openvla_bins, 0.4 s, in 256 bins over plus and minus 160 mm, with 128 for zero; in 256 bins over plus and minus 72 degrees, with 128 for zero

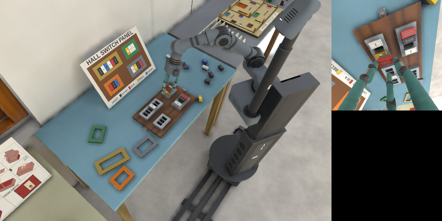R 11 -139 1517, -20 71 67, 94 32 -6, 51. Base. Camera 2219, 1 -57 -82

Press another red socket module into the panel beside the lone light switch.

69 178 104 128 121 119 79 128 128 128
